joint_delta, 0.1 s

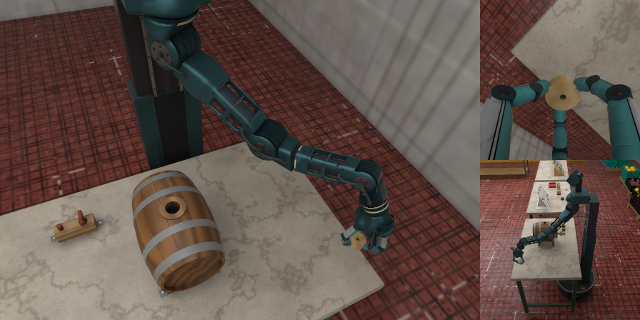R joints -36 52 51 -11 -65 -163, 597 345 162, 0 0 -100, -94 -34 0, 38, tips 0 -24 151, 26 15 152, -24 14 151. Torso joints 676. Base. Camera 834 -190 1015, -57 31 -76, 41 91 6

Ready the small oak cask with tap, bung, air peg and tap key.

R498495515499492500485t500531482i458476469m539480473 B495500501
